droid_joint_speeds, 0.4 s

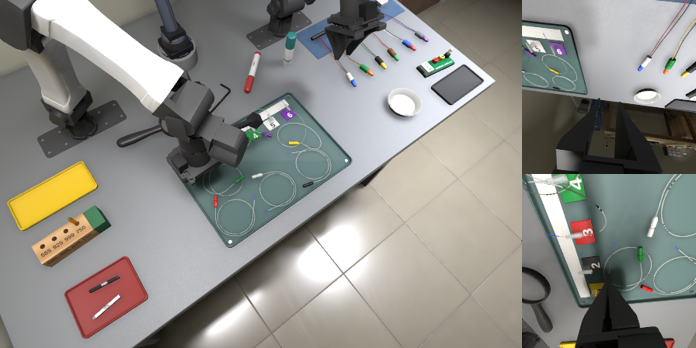R joints 30 15 107 59 91 117, 336 -97 33, -1 -4 -100, 100 6 -1, 0. L joints 6 -23 122 51 89 -1, 309 272 136, 50 -7 -86, 12 99 -2, 30. Camera 638 -242 700, -30 29 -91, 59 80 6

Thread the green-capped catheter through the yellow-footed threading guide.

[-0.01, -0.01, -0.01, 0.02, 0.00, 0.00, 1.00, 0.00, 0.00, 0.00, 0.00, 0.00, 0.00, 0.60]
